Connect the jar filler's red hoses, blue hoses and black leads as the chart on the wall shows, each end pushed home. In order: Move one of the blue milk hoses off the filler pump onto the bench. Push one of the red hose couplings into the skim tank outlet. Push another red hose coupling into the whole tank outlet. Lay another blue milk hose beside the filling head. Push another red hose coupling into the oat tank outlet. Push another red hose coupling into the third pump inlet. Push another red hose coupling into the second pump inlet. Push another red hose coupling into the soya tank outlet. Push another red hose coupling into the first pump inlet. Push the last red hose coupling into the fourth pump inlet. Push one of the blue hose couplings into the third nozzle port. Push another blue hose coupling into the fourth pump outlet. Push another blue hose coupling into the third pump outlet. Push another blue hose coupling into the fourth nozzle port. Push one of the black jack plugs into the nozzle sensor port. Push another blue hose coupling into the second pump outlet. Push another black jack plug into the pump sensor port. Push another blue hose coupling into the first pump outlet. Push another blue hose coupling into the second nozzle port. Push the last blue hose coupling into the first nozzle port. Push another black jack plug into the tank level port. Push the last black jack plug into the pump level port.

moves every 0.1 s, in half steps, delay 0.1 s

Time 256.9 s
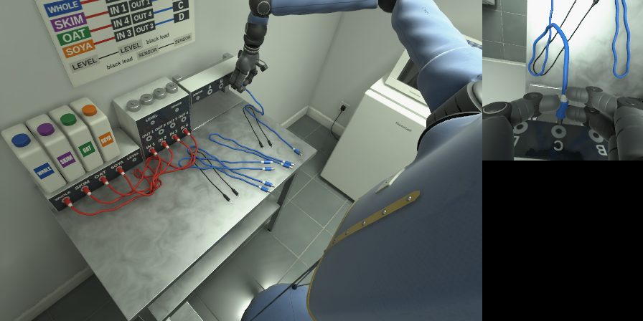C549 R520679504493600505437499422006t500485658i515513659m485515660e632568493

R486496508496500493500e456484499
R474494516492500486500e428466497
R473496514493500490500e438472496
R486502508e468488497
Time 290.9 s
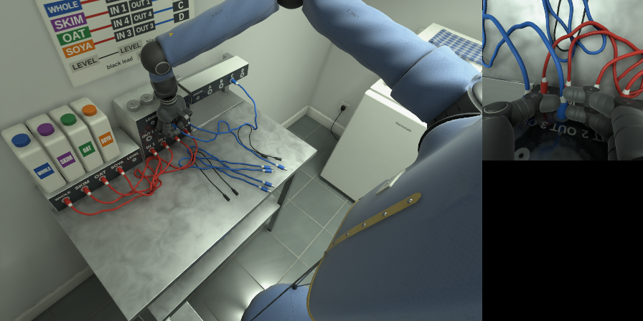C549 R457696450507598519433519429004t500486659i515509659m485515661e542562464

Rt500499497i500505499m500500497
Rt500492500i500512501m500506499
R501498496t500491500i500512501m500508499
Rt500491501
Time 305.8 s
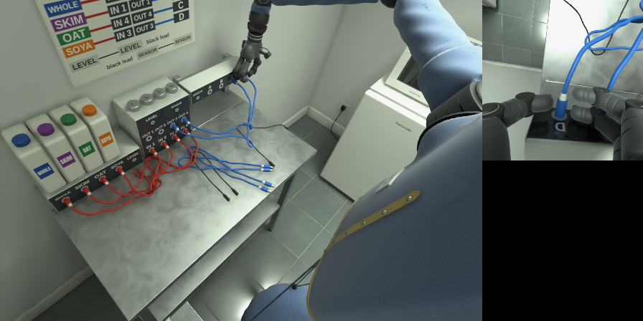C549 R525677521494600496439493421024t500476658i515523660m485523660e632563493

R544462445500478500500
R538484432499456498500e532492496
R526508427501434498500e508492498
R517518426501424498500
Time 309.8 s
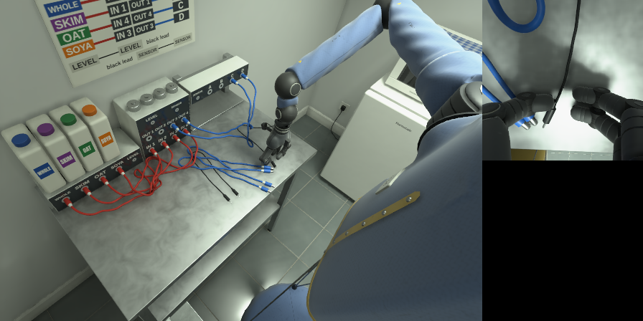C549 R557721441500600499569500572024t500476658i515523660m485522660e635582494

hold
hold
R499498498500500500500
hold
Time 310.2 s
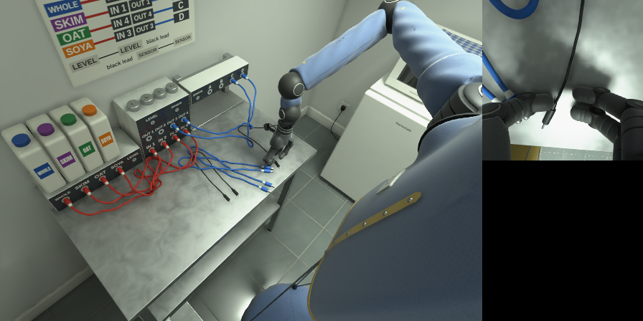C549 R559721441500600500567500574023t500476658i515523660m485522660e639584493

hold
hold
Rm500500501
hold
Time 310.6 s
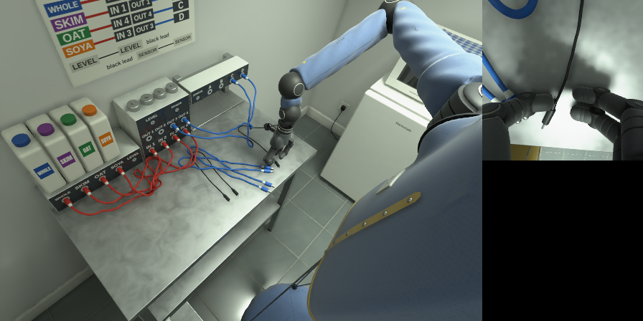C549 R560721441500600500567500574023t500476658i515523660m485522660e639584493

R501496496500504500500
R502494493500510500500
R505494488500518500500
R505494482500526500500
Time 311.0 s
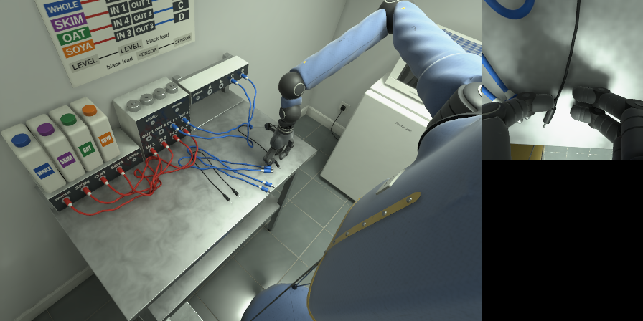C549 R560721440500600500571500571023t500476658i515523660m485522661e639584493

R503498482500528500500
R504502484500524500500
R503502489500514500500
hold
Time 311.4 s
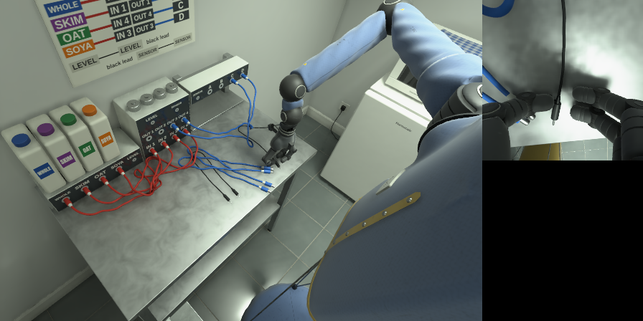C549 R561721437500600500583500556023t500476658i515523660m485522660e639586493

hold
hold
Rt500504500i500496500m500496500
Rt500505500m500495500
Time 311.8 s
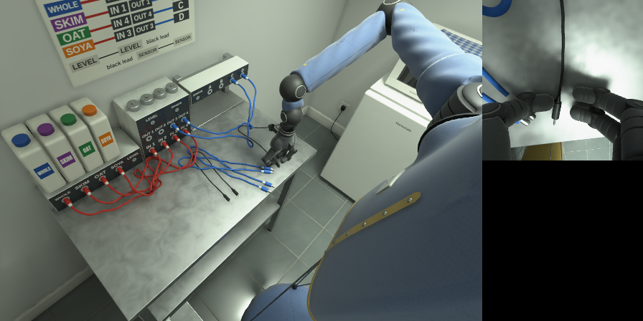C549 R561721437500600500583500556023t500477658i515522660m485522660e639586493

Ri500496500m500495500
Rt500503500i500495500m500495500
Rt500503500m500495500
Rt500503500i500496500m500495500
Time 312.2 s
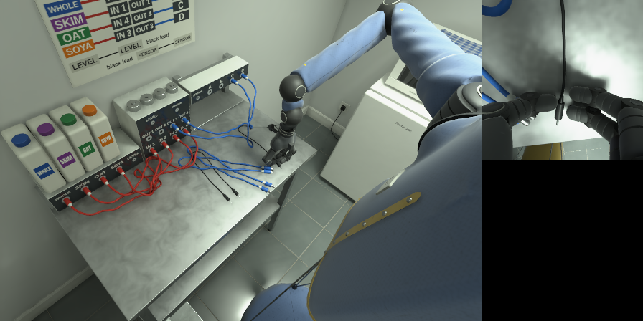C549 R561721437500600500583500556013t500482658i515517660m485516660e639586493

Rt500503500i500495500m500495500
Rt500504500m500495500
Rt500499500i500495500m500501500
Rt500498500i500495500m500501500
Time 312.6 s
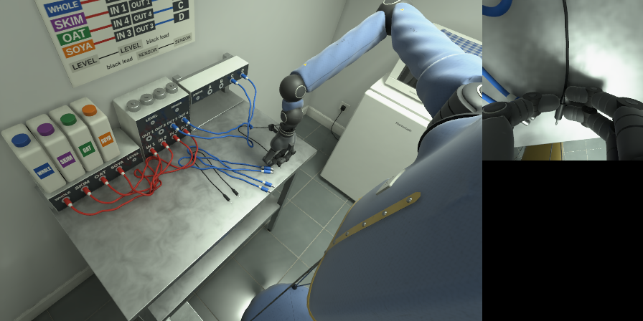C549 R561721437500600500583500556005t500484659i515513660m485511660e639586493

Ri500495500
Ri500495500
Ri500495500
Ri500495500
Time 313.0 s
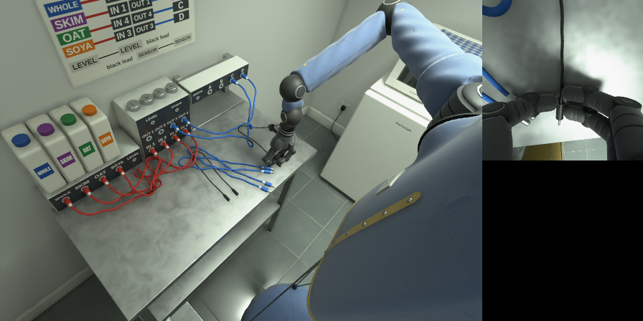C549 R561721437500600500583500556006t500482659i515508660m485513660e639586493

Rt500503499i500499499m500499499
Rt500505498i500498498m500497499
Rt500507497i500497497m500495498
Rt500507497
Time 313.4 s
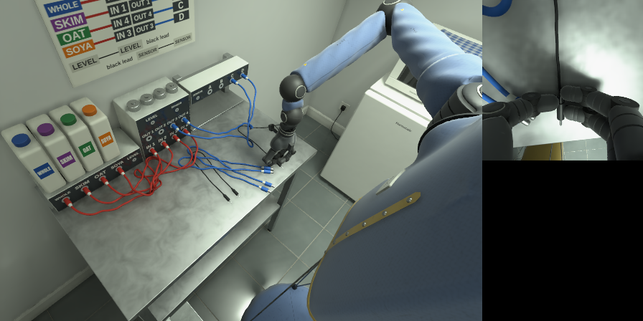C549 R561721437500600500583500556004t500483658i515506660m485512660e639586493

Rt500505498i500497498
Rm500496499
hold
hold
hold
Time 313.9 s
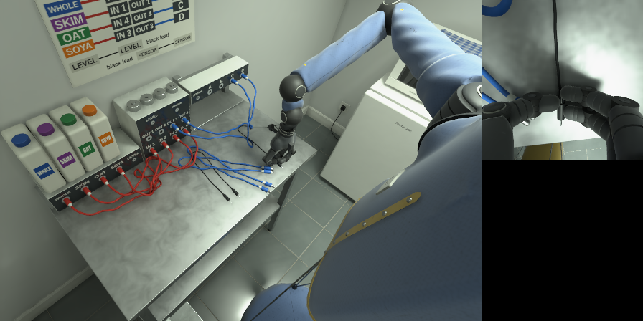C549 R561721437500600500583500556002t500484658i515506660m485512660e639586493

hold
hold
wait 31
R498474494497502497500
R492448488492508494500e503472503
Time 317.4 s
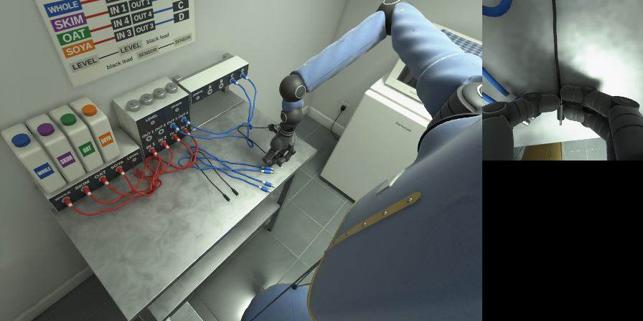C549 R561721437500600500583500556002t500484658i515506660m485512660e639586493

R476442470490522495500e482470503
R457444448490536495500t500505498i500496498m500495497
R449446436493544496500m500494497
R448448432493544496500t500506497
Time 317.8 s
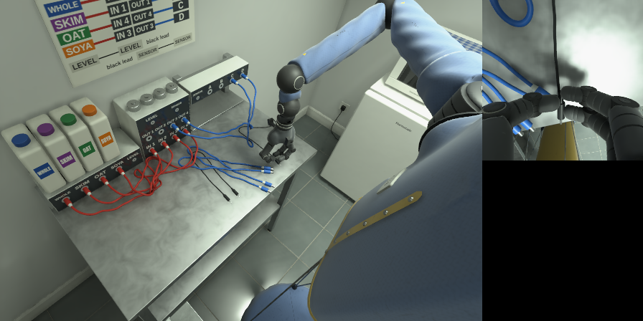C549 R556710431503600493591500542002t500485658i515506660m485513661e633580494

R446454431491542498500
R442462432494538500500
R442472434496532499500
R442480434496526499500
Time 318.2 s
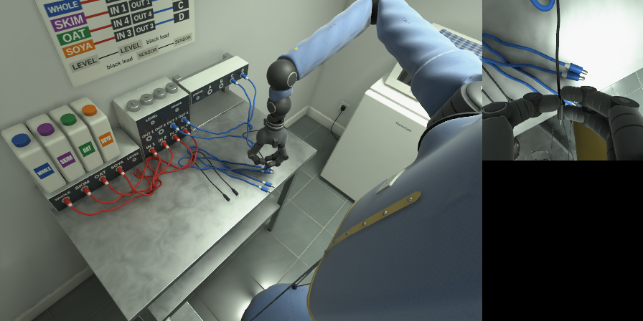C549 R543700416501599488599500510002t500485658i515506660m485512661e618578494

R440484433498524501500
R440488433500522500500
R442488432498520501500
R442488434498520501500
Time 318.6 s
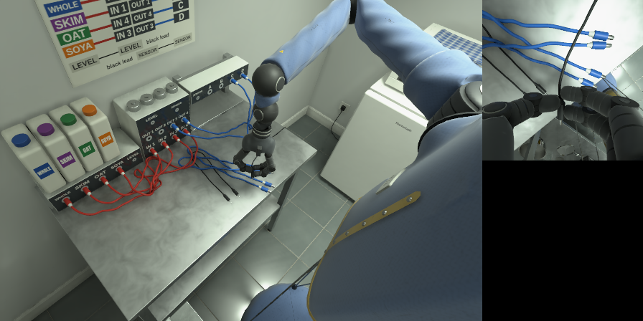C549 R529697402499599487600500491002t500485658i515506660m485512661e597579491

R440488434499522502500e408478473
R440488434501522502500
R440486434498520501500
R444488438498520501500
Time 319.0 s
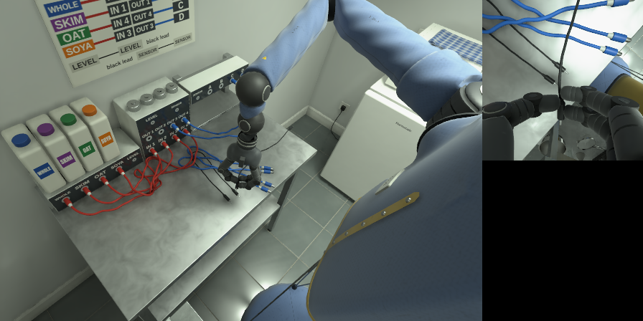C549 R516695388497599487597500475002t500485658i515506660m485512661e575576484

R456490451501516502500
R468492464501510502500
R483494480t500505498
R498498492498502501500t500504498m500495498
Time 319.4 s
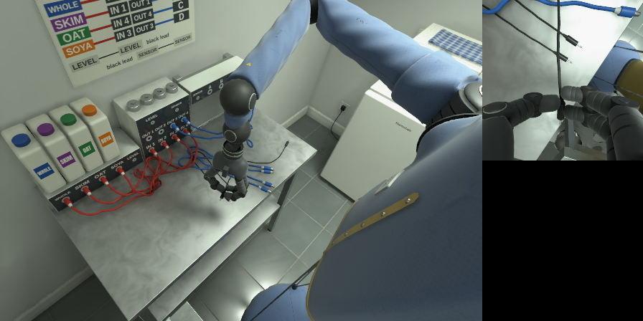C549 R506693377495599487593500463002t500485658i515506660m485512661e561577477

hold
R501498498
Ri500497498
R499498496502500499500
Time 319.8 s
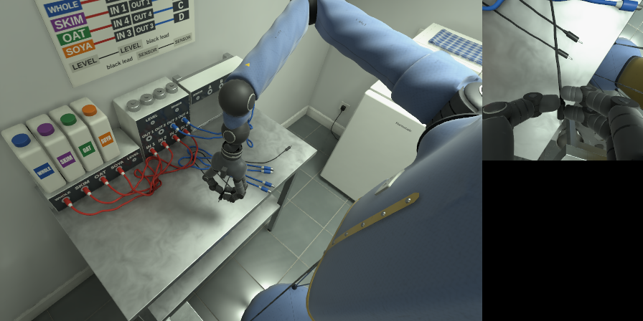C549 R505693377495599486593500462002t500485658i515506660m485513661e561577477

hold
R501498498
hold
hold
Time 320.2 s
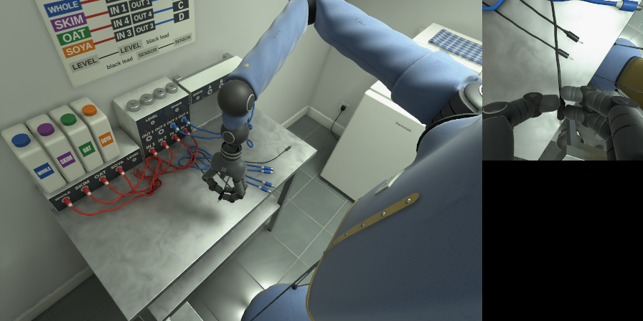C549 R505693377495599487593500462002t500485658i515506660m485513661e560577477

hold
hold
hold
hold
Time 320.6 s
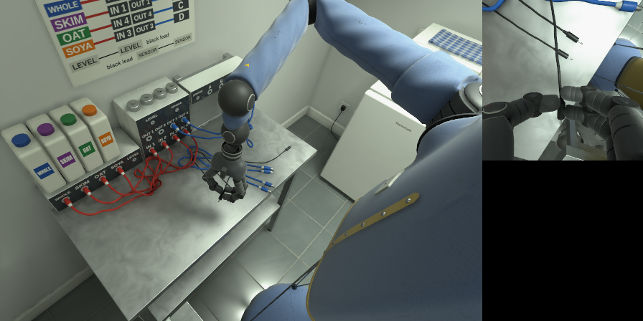C549 R505693377495599487593500462002t500485658i515506660m485513661e560577477

hold
hold
hold
hold
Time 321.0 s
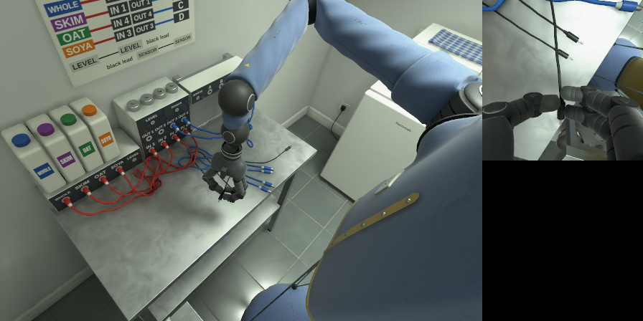C549 R505693377495599487593500462002t500485658i515506660m485513661e560577477

hold
Rt500503499i500497499m500496498
R499496498
R497478503496506501500
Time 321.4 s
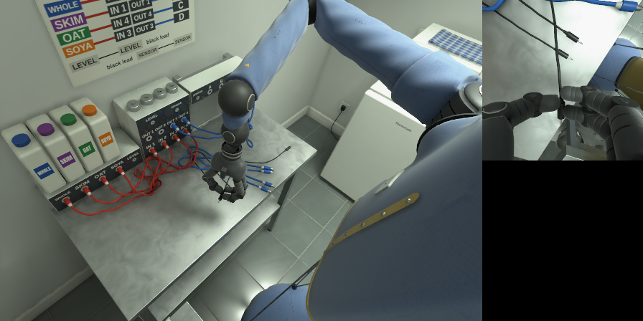C549 R505693377495599487593500462002t500485659i515506660m485512661e560577477

R493458511493514504500t500504498m500496498e544482520
R481456527495534504500e547474523
R465462544496556501500
R454468556498570499500m500495498
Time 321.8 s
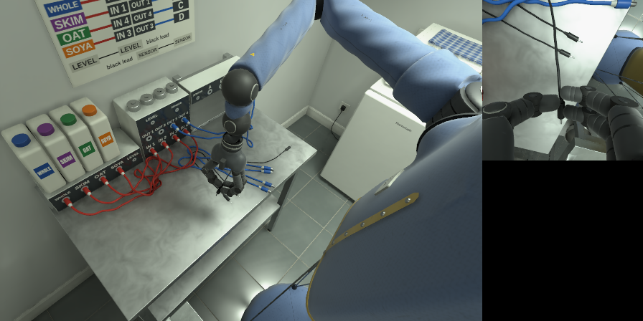C549 R503686380491598485587500450001t500485659i515506660m485512661e566573480

R450468561500576500500t500505497i500497498
R449466559502576499500i500496498m500495497e514478506
R452464561502576499500t500506497m500494497e504474499
R453462573502568499500i500495498e514478504
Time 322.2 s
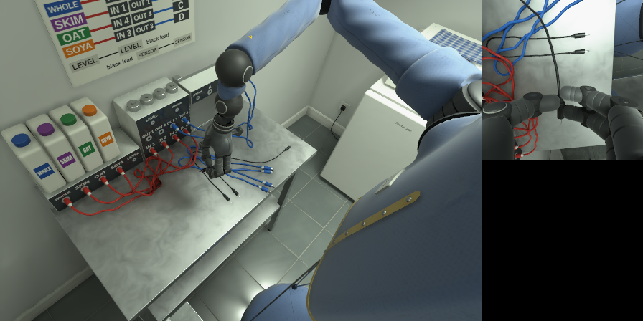C549 R492680394485598491546499411001t500485659i515505660m485512661e571569482

R453458592500562500500e525478507
R464458603500546500500e542480514
R473458611502532499500t500507496e546482515
R491464614502530499500e553488517
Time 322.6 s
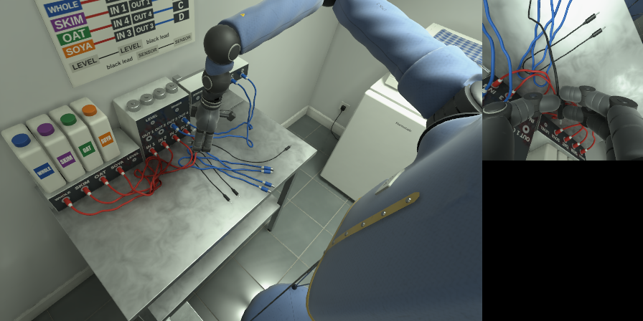C549 R482671414483599498502499400000t500485659i515505660m485511661e577564484

R508470617501536498500e560492519
R528480613501544496500e562496519
R544490604500550494500e561486515
R545496599500554494500e550456506
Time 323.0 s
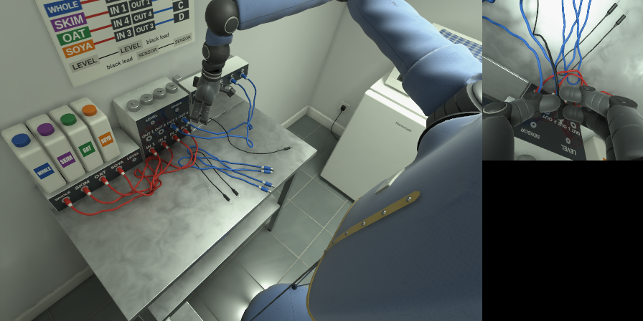C549 R484666441486599503474499403000t500485659i515505660m485511661e589561488

R537502595498554492500e532438496
R511512578495548491500e501446489
R483524560495538491500e472482490
R467526543498526492500
